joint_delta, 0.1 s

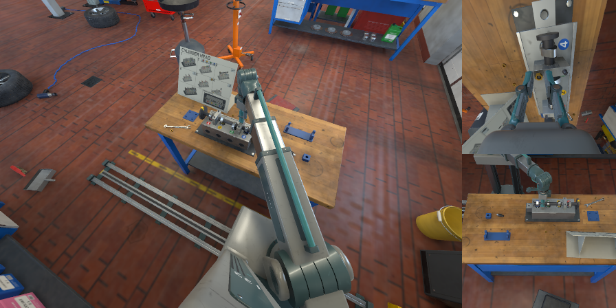R joints -39 98 99 99 0 -98 -46, 558 407 162, 0 0 -100, -100 9 0, 21. Torso joints 654. Base. Head 27 60. Camera 14 200 777, 45 23 -87, 46 -89 0

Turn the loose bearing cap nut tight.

R500500500500500500165500 B500500500 E500500
